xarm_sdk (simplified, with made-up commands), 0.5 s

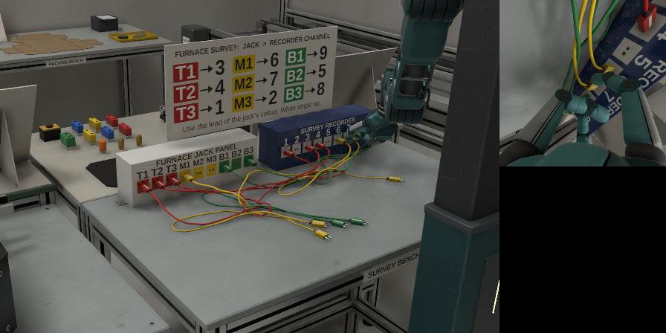R 533 -298 56, 69 1 -72, 72 1 69, 40, tips 0 30 106, 22 12 151, -27 15 147. Base. Camera -776 1016 730, 76 -53 -39, -56 -83 3
arm.set_servo_cartesian([532.8, -298.0, 55.8, 136.1, 0.0, 91.1])
arm.set_gripper_position(232)
arm.move_thumb(0.0, 29.8, 106.3)
arm.move_index(21.5, 12.4, 151.1)
arm.move_middle(-26.6, 15.4, 146.6)
base.move(0.0, 0.0, 0.0)

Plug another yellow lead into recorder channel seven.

arm.set_servo_cartesian([532.7, -297.7, 55.6, 136.2, 0.0, 91.1])
arm.set_gripper_position(153)
arm.move_thumb(0.0, 29.7, 106.4)
arm.move_index(14.0, 8.7, 152.7)
arm.move_middle(-15.0, 8.7, 150.6)
base.move(-0.1, 0.0, 0.0)
